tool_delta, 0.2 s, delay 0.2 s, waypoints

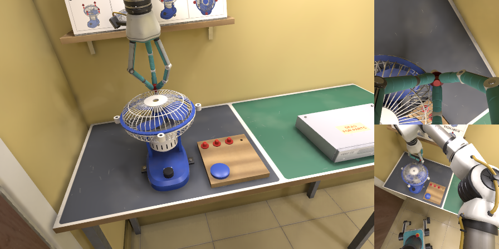R -116 251 576, -2 98 19, 81 -9 58, 8, tips 0 -10 198, 8 6 198, -9 6 198. Base. Camera 454, -4 57 82, 100 8 0

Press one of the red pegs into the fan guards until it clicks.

R496499514500499500492t500510497i489494496m513492495 B500501500
